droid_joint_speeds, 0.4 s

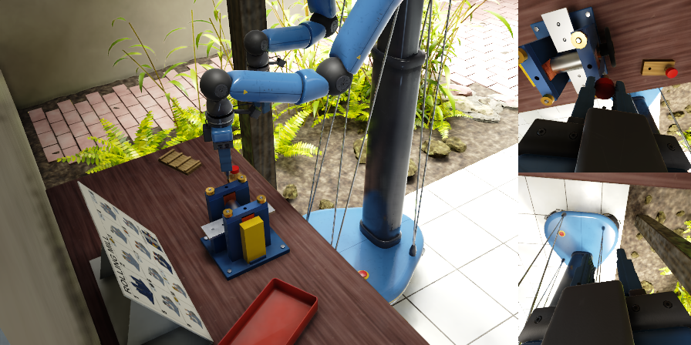R joints -15 -18 121 0 -104 0, 313 -153 948, 0 0 -100, 26 -97 0, 35. L joints -6 27 81 0 -107 -18, 589 165 1021, 0 0 -100, -40 -92 0, 28. Torso joints 828. Base. Camera 987 1169 1778, -35 -72 -60, -87 48 -7

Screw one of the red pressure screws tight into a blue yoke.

[0.00, 0.00, 0.00, 0.00, 0.00, 0.00, 0.63, 0.09, 0.08, -0.12, -0.01, 0.04, 0.25, 0.76, 0.000, 0.000, 0.000, 0.000]
